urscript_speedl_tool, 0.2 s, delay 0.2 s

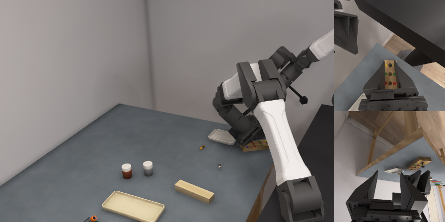R 335 630 1202, -69 72 -9, 13 0 -99, 60. L 317 650 1086, 64 76 13, 22 -1 -98, 24. Camera 703, -2 45 89, 100 5 0

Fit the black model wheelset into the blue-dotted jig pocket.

speedl(in_tool([0.000, 0.000, 0.000, 0.00, 0.00, 0.00]), a=5) # right
rq_move(51) # right
speedl(in_tool([-0.030, 0.004, 0.039, -0.01, 0.00, 0.01]), a=5) # left
rq_move(173) # left
